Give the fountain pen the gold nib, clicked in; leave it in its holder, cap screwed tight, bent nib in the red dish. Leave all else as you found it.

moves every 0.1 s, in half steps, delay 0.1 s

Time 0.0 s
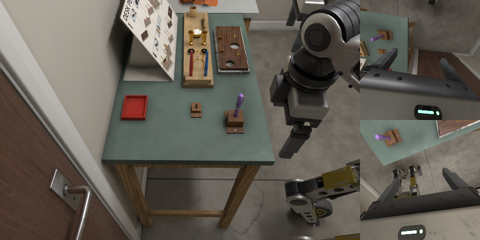C553 R575612404500600500514500599110e640567433 L545603322500600500486500401110e585561263

hold
B501500504
B502500515
B504500529
L499500497 B505500543
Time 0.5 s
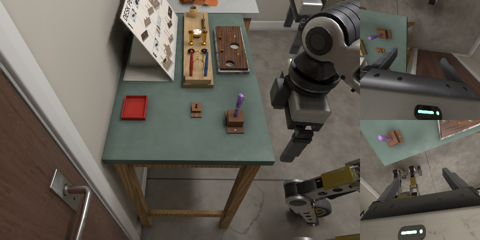C553 R572612401500600500511500599110e638567432 L545603318500600500489500401110e586561262

R497500498 B507500554
B508501563
R499500497 B509501569
L499500497 B510501572
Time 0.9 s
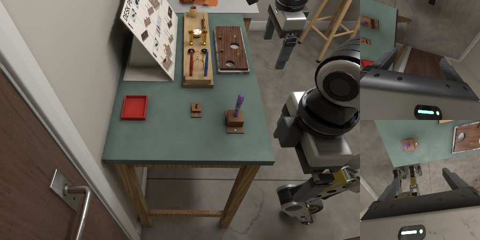C553 R556612385500600500494500600110e618567428 L544603299500600500506500400110e593561251

L501500498 B510500571
B509500567
B508500561
B507501551
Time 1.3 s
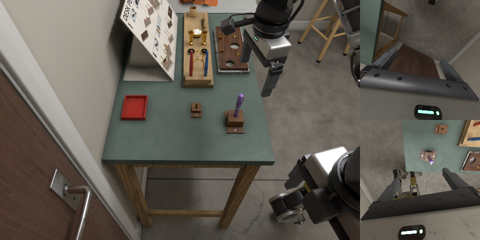C553 R540612363500600500473500596110e591566417 L547604276500600500527500404110e606561239

B505501540
R501500503 L499500502 B503500526
B501500512
R500500504 L500500504
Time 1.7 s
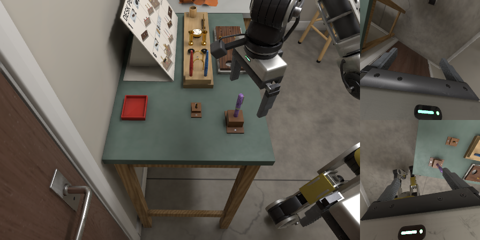C553 R535612350500600500463500593110e577566408 L550603264500600500538500407110e614561233

hold
hold
hold
R502504505500532500500 L498512524509492500494
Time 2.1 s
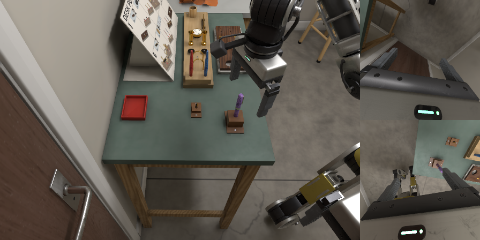C553 R535612350500600500463500593110e577567408 L550604264500600500537500407110e614561234

R503508511500568500500 L495526550521482500484
R502512513500588500500 L493536574531474501500
R502514513500596500500 L492544589537468503490e491514488
R504514514500600500500 L492546596541466500500e490514490
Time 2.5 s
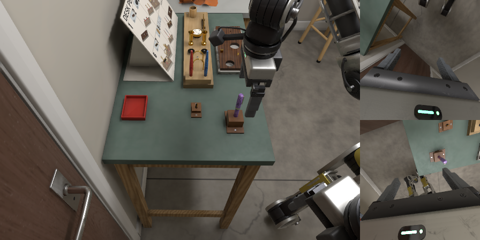C553 R535614353500600500513500599110e580565409 L549610277498598517551516415084e613563232

R505512516500602500500 L491546598541466500491e487518490
R504512514500602500500e511500509 L489546597540468497500e482524492
R504512514500600500500e505508512 L489544597542470494491e475528495
R503514515500600500500e505506512 L490544600543470489500e470532500
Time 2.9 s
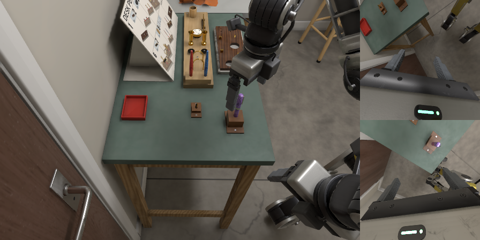C553 R536616356500600500579500562110e584563409 L547620298491589544570537439066e610567230

R503514515500602500500e509502509 L491544598543472485492e464538503
R503514515500602500500e511498504 L492544596543474480500e458548506
R503514515500602500500e510500506 L493544595543476476492e454558509
R504512514500602500500e510500506 L493544595544480474500e451572514
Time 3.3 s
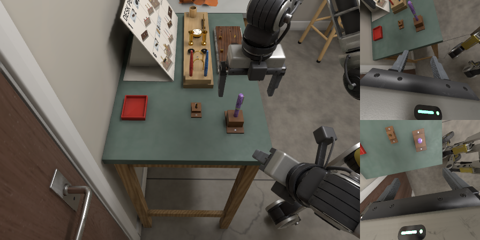C553 R537620359500600500599500490110e586563411 L544630319490572568585542468050e602576231

R503514515500600500491e509504509 L493542595545482472495
R505518519500600500500e514500508 L492546592543482471500
R505522524500602500476e515506515 L493550590542484471496
R506526531500602500500e517506514 L495554587539488471500
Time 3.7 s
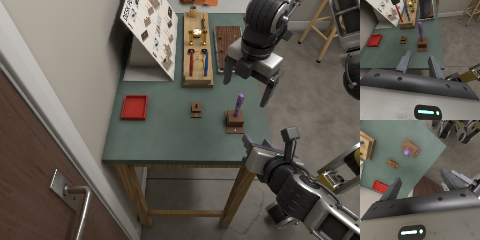C553 R538623363500600500564500424088e588564413 L543639340492548587595529493041e591593235

R507532536500600500475e525498509 L495558582536490472500
R512536541501602498500e524508518 L497560576532494472500
R512538544501598498481e523512520 L496560569528496474500
R509538542502584501500e525504512 L498550554521496479500
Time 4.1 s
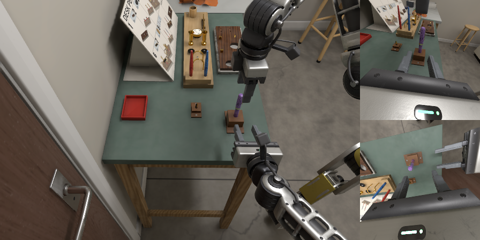C553 R540631371501600500493500400045e593565417 L542652357494526596600508503041e584620244

R507530533502564501500e523494504 L499534534514498487500
R505516519500534500500 L501516514507500495500
R501506507500512500500 L500506504
R500500500
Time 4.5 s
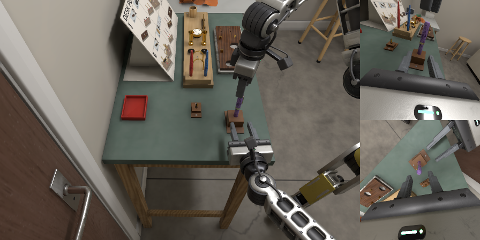C553 R541636377500600499456499410041e597565419 L541658363495517598600500505041e585634252

hold
hold
hold
R502522501 L501506523
R502544501 L501510548
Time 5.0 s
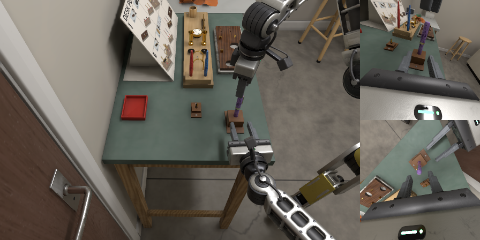C553 R541636377500600500455500411041e598565419 L541658364495517598600500505041e585634252

R501552503 L500514562
R502550501 L499512559
R502544501 L501510551
R500534500 L498506540
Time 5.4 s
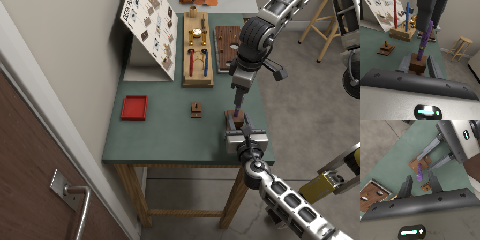C553 R541646377500600500455500411041e594567420 L541661375495517598600500505041e585636264

R500518500 L499504522
R500506500
hold
R501500498500500500460 L498500499500500500460
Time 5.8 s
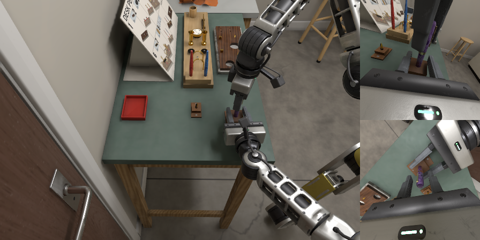C553 R541651378500600500455500411041e593568420 L541662381495517598600500505041e585637270

L498500499
R500500500
hold
hold
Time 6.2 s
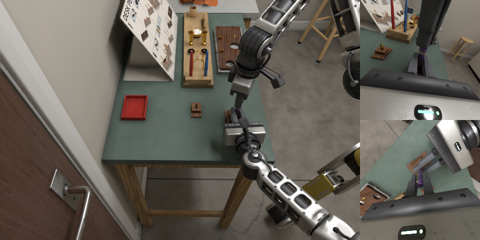C553 R541651377500600500455500411015e593568420 L541662381495517598600500505013e585637270

hold
R500500500500464500500
R500500500500428500500
R500500500500410500500
R500500500500402500500
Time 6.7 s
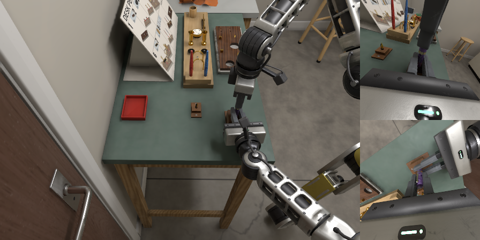C553 R541651377500600500480500402015e592571422 L541662381495517598600500505013e585637270

R500500500500398500500
R500500500500398500500
R500500500500398500500
R500500500500398500500
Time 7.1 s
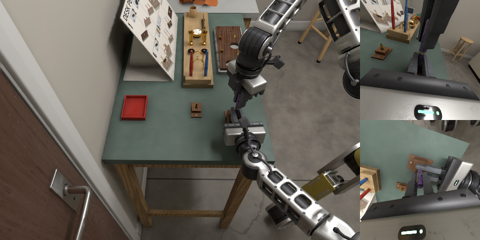C553 R541651377500600500553500415015e590580427 L541662381495517598600500505013e585637270

R500500500498398499500
R500500500498398499500e496528511
R500500500500398500500
R501500498500398500500
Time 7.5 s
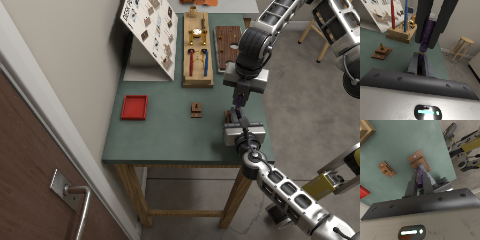C553 R541651378500600500597500476015e589588431 L541662381495518598600500505013e585637270

R501500498498398499500
R500500500498398499500
R500500500498398499500
R501500498498398499500
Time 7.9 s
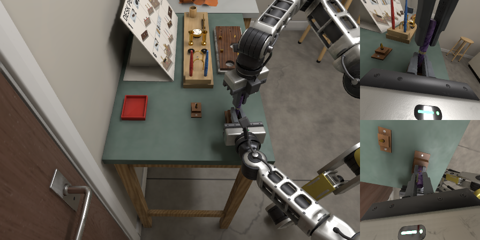C553 R541651377500600500586500551015e587595433 L541662381495518598600500505013e585637270

R501500498500398500500
R501500498500398500500
R501500498498396499500e498516503
R500500500498396499500e503492499
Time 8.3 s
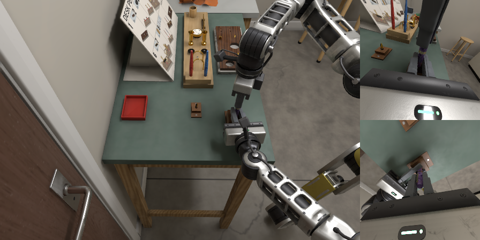C553 R541651377499600501527500596015e586601434 L541662381495517598600500505013e585637270

R500500500498398499500
R503500499500404500500
R500500500500426500500
R500500500501452498515
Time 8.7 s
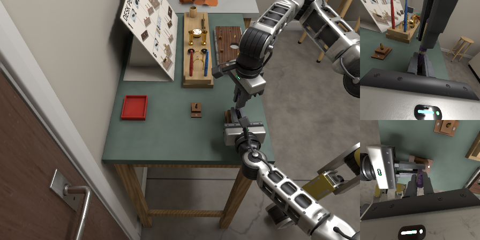C553 R541651377499600500453500588015e586603434 L541662381495518598600500505013e585637270

R500500500501476498500e497500498
hold
hold
R500500500500508500500
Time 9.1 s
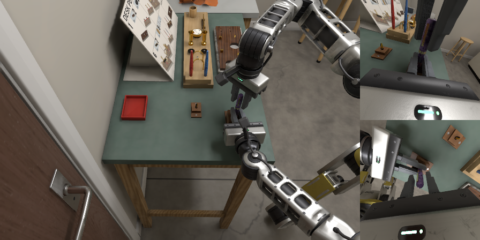C553 R541651377500600501434500575030e585604434 L541662381495517598600500505013e585637270

R500500500500536500500
R500500500500570500500
R500500500500592500500
R500500500500602500500e508470498
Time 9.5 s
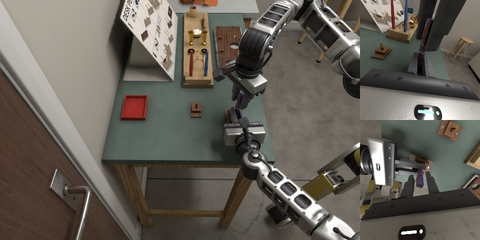C553 R541651377500600500457500590030e586602434 L541662381495517598600500505013e585637270

R500500500500606500500
R500500500500606500500
R501500498500606500500
R500500500500608500500
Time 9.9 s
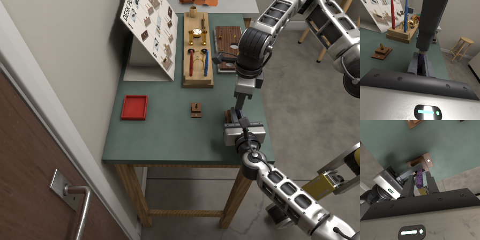C553 R541651377500600500533500594030e587596433 L541662381495517598600500505013e585637270

R500500500500608500500e509466491
R500500500500608500500
R500500500500606500500
R498500499500606500500
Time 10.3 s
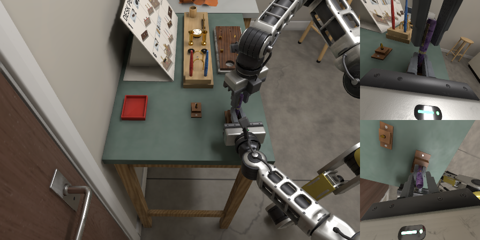C553 R541651377501600500591499541030e589589431 L541662381495517598600500505013e585637270

R498500499500606500500e509460484
R500500500500608500500
R500498500502608501500
R500500500502606501500
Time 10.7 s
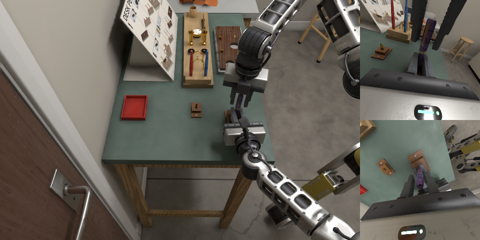C553 R541651377500600500592499462030e590580427 L541662381495517598600500505013e585637270

R500500500500606500500
R500500500500606500500
R500500500500606500500e507454467
R500500500500608500500
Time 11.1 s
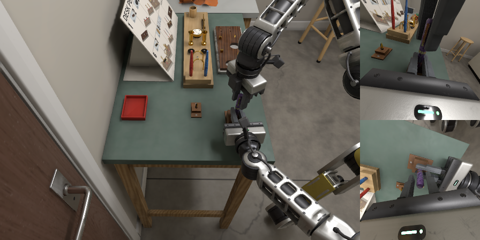C553 R541651377500600500537500407030e592572422 L541662381495517598600500505013e585637270

R500500500500608500500e504474480
R500500500500606500500e502496497
R500500500500606500500e501500498
R500500500500606500500e501498498
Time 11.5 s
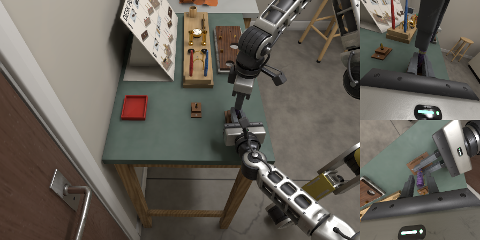C553 R541651377500600500458500409030e593566418 L541662381495517598600500505013e585637270

R500500500500606500500e499500502
R500500500500606500500e499502502
R500500500501608498500e499500497
R500500500501602498500e499500497
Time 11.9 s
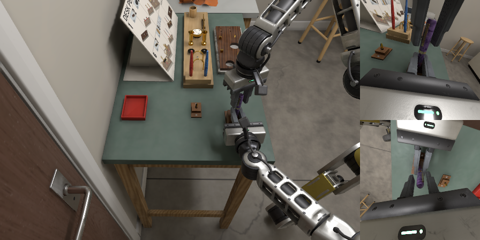C553 R541651377500600500405500468030e593566418 L541662381495517598600500505013e585637270

R500500500500578500500
R500500500500550500500
R500500500500524500500
hold
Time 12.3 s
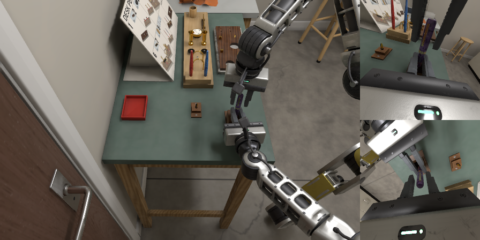C553 R541651377500600500404500526030e593564416 L541662381495517598600500505013e585637270

hold
R500500500500500500470
hold
hold
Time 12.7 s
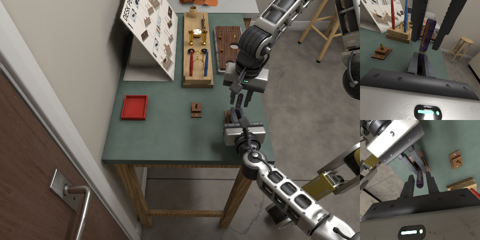C553 R541651377500600500404500529019e593564415 L541662381495517598600500505013e585637270

hold
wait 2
R500500500500464500500e496518519
R500500500500428500500
R500500500500410500500
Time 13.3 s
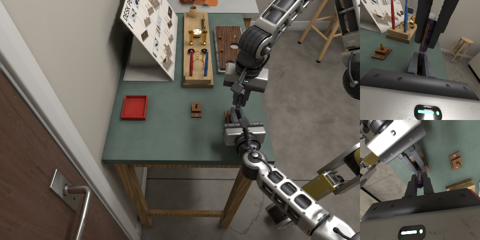C553 R541651377500600500402500519015e593565417 L541662381495517598600500505013e585637270

R500500500500402500500
R500500500500398500500
R500500500500396500500
R500500500500396500500
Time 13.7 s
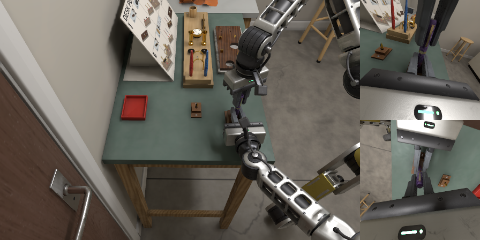C553 R541651377500600500414500449015e592573424 L541662381495517598600500505013e585637270

R500500500499396502500
R500500500499396502500
R500500500500396500500
R500500500500396500500
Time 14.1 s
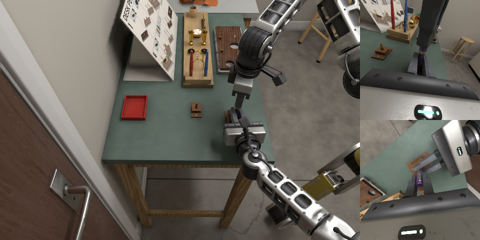C553 R541651377500600500475500403015e590582428 L541662381495518598600500505013e585637270

R500500500500398500500
R500500500498398499500
R500500500498396499500
R500500500499396502500
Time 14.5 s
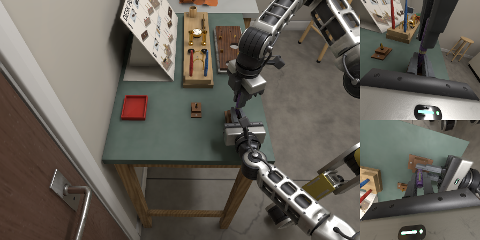C553 R541651377500600500550500414015e588590431 L541662381495518598600500505013e585637270

R501500498499396502500
R500500500498396499500
R500500500498396499500
R500500500498396499500
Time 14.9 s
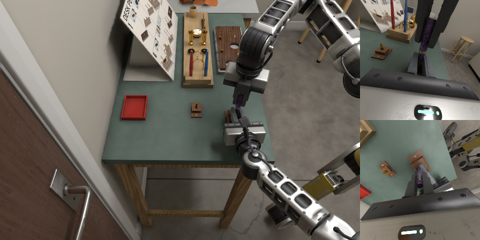C553 R541650377500600500597500475015e587597433 L541662381495518598600500505013e585637270

R501500498500396500500
R501500498500398500500e500500500
R500500500498402499500e504492500
R500500500499424497500
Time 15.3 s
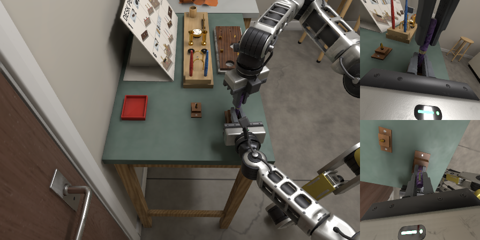C553 R541650377499600500586500550015e586601434 L541662381495518598600500505013e585637270

R500500500501452498515
R500500500500476500500
hold
hold
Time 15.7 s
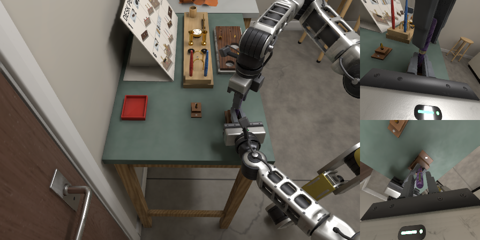C553 R541650377500600500559500581030e586602434 L541662381495517598600500505013e585637270

R501500498498506499500
R501500498498534499500
R500500500500564500500
R499500502503584499500
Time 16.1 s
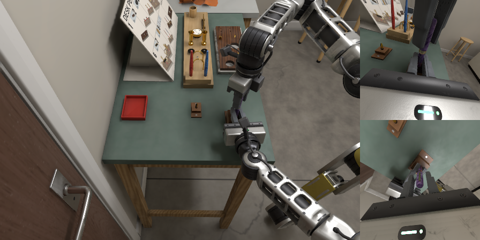C553 R541650377500600499567500574030e586602434 L541662381495517598600500505013e585637270

R500500500500594500500
R500500500500598500500e509468496
R500500500500598500500
R500500500500598500500
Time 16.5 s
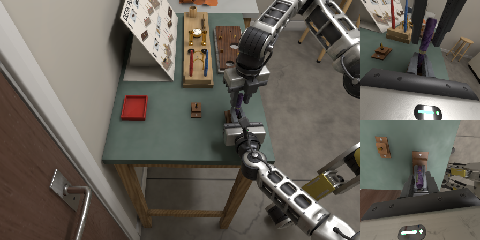C553 R541650377500600500599500515030e587596433 L541662381495517598600500505013e585637270

R500500500500598500500
R500500500500598500500
R500500500500598500500
R500500500500598500500
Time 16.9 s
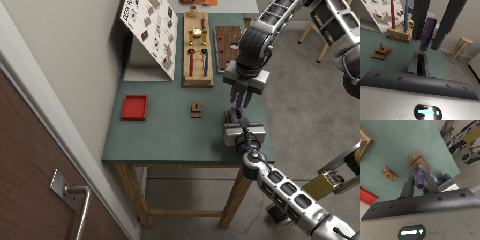C553 R541650377500600500583500444030e589589431 L541662381495517598600500505013e585637270

R500500500500598500500
R500500500500598500500
R500500500500596500500
R500500500500596500500e507460479
